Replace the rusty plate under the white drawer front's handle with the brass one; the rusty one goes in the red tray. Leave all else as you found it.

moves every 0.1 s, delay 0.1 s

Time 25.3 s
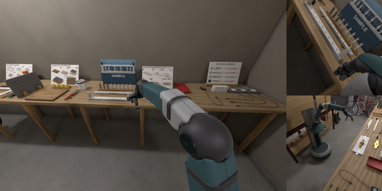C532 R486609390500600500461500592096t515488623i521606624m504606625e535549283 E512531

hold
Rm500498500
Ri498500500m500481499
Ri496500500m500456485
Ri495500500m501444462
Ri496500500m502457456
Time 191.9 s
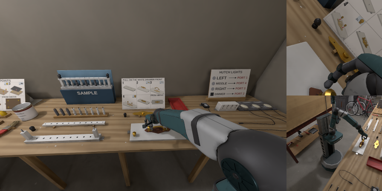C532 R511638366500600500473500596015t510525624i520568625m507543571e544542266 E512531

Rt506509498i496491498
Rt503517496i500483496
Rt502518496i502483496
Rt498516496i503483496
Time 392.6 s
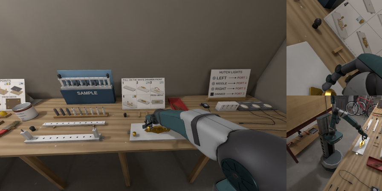C532 R511639366500600500472500596001t501535624i529557624m506544570e544542266 E512531

Rt512508499i494493497
Rt513509498i494493497
Rt513509497i493492496
Rt514511496i493491496
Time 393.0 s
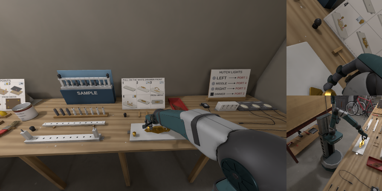C532 R511639366500600500472500596005t504532625i525560625m506544570e544542266 E512531

Rt514512496i494491496
Rt513513496i495490496
Rt512514496
Rt507499500i497503500
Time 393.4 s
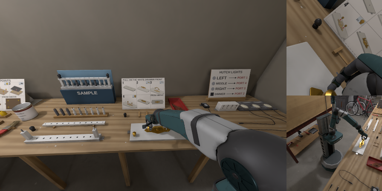C532 R511639366500600500472500596010t511528624i516563625m506544570e544542266 E512531

Rt506496500i499505500
Rt504496500i500506500
Rt496498500i504503500
Rt489501500i511499500
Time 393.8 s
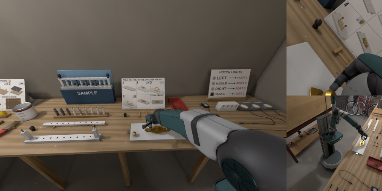C532 R511639366500600500472500596016t516525625i515568625m506544570e544542266 E512531

Rt484506500i515494500
Rt486508500i513493500
Rt494510500i505492500
Rt504512499i497489498
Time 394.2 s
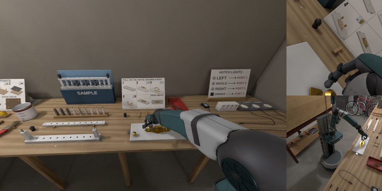C532 R511639366500600500472500596009t499530625i531563625m506544570e544542266 E512531

Rt510514499i493487497
Rt512509499
Ri495492497
Rt512507499i495492497
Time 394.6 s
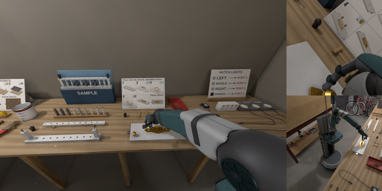C532 R511639366500600500472500596001t501535625i528558625m506544570e544542266 E512531

Rt513508498i494493496
Rt514509497i493493496
Rt515509497i493492496
Rt516510497i494492497
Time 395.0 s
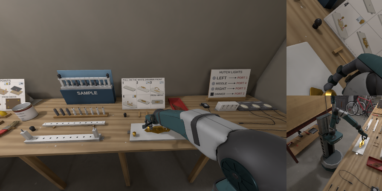C532 R511639366500600500472500596005t502532624i523560625m506544570e544542266 E512531

Rt516512497i495491497
hold
Rt512499500i496503500
Rt511497500i497505500
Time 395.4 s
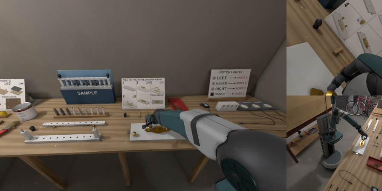C532 R511639366500600500472500596010t508528624i517563625m506544570e544542266 E512531

Rt509496500i497506500
Rt500497500i501504500
Rt491499500i508501500
Rt485504500i514496500
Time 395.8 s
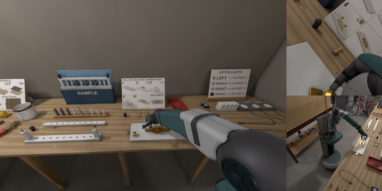C532 R511639366500600500472500596017t514525624i517569625m506544570e544542266 E512531

Rt484508500i515493500
Rt491509500i509492500
Rt500511500i500490499
Rt508513499i494488497
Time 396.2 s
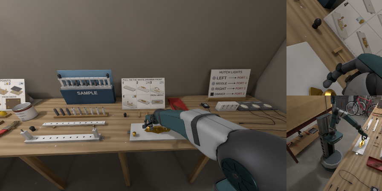C532 R511639366500600500472500596004t500533625i531560625m506544570e544542266 E512531

Rt511513499i493487496
Rt512508499i495492497
Rt512507499i495492497
Rt513507498i494493496
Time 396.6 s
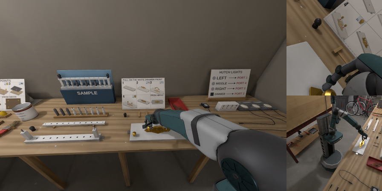C532 R511639366500600500472500596001t502535624i528558625m506544570e544542266 E512531

Rt513508498i493493496
Rt515509497i493493496
Rt516510497i493492496
Rt517510497i494491497
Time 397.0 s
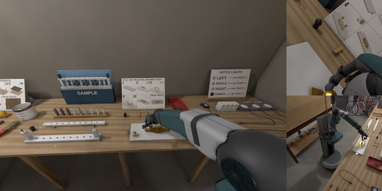C532 R511639366500600500472500596006t502532623i520561624m506544570e544542266 E512531

Rt517511497
hold
Rt512509499i499493498
Rt512500500i499501499
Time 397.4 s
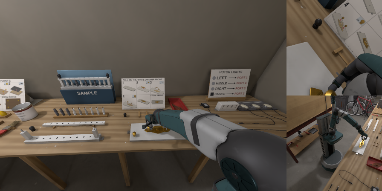C532 R511639366500600500472499596009t505530623i517563625m506544570e544542266 E512531

Rt512495501i498507500
hold
hold
Rt500498500
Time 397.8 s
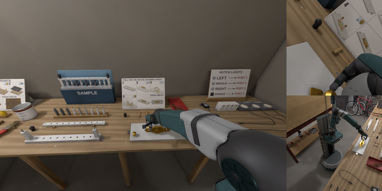C532 R511639366500600500472500596017t517525624i515569625m506544570e544542266 E512531

Rt499499500i501500500
Rt500501500i500499500
Rt499500500i500500501m500500502
hold
Rt499499500m500500502
R499494500t499496500i500503500m500500502
R498482499
R488477495500497500500m500500502
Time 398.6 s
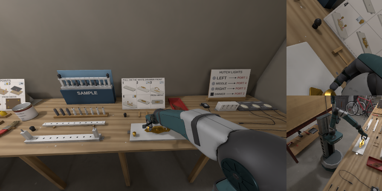C532 R511637366500600500472500596019t515523624i515571626m506544573e545542264 E512531

R469484487500492500500
R454492481500488500500
R449497479499487500500
R455503481499489500500
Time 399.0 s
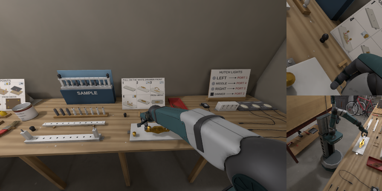C532 R497630361500600501460500592022t515521624i515573626m506544574e543541262 E512531

R468512486500493500500
R481514492500496501500
R491508496
hold
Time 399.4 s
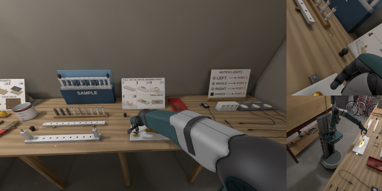C532 R486634356500600500452500588022t515521624i515573626m506544575e541542263 E512531

hold
hold
R500507498t500501500i500499500
R500514497
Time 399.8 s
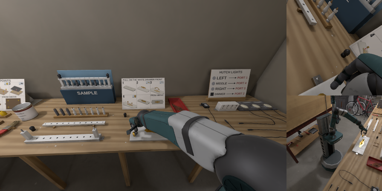C532 R485636355500600500452500588022t515521624i515573626m506544574e540542264 E512531

R499516499
R500515500
R500509500
hold
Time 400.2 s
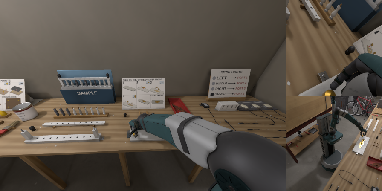C532 R485642355500600500452500588021t515522624i515572626m506544574e539542266 E512531

hold
Rt500505500i500494500
hold
Ri500493500
Rt500504500i500493500
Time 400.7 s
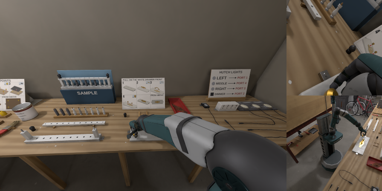C532 R485642355500600500452500588015t515526624i515567626m507544574e539542266 E512531

Rt500504500i500493500
Rt499500500i500497499
Rt500505499i501493498m500500499
Rt501509497i502489496m500500497
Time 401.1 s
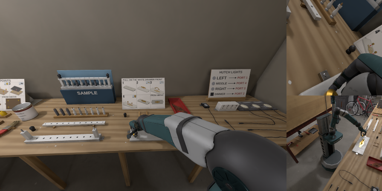C532 R485642355500600500452500588013t515526625i515564626m507544575e539542266 E512531

Rt501513496i502488496
Rm500500497
Rt501514497i502488497m500500497
Rt501513497m500500497
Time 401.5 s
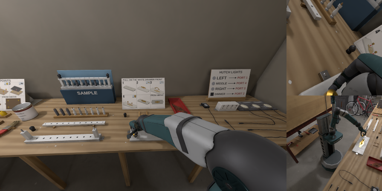C532 R485642355500600500452500588011t515527624i515563625m507544571e539542266 E512531

Rm500500497
R500498500
R500488500m500500497
R502476500
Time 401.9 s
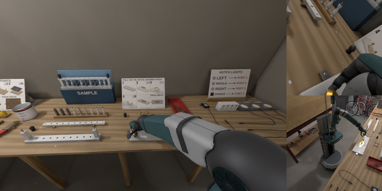C532 R485640355500600500452500588011t515528624i516563626m507544568e540542265 E512531

R514468502500503500500
R527468506500506500500m500500497
R540480509500509500500
R550493511500511500500
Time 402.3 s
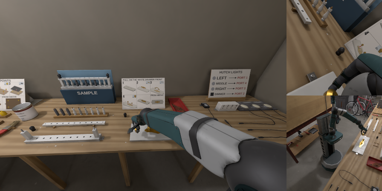C532 R493628357499600501457499590011t515528624i516563626m507544565e544541259 E512531

R554499512499513499500i501487496m500501498
R556500512499513499500
R557501512500513499500
R557500512501513499500
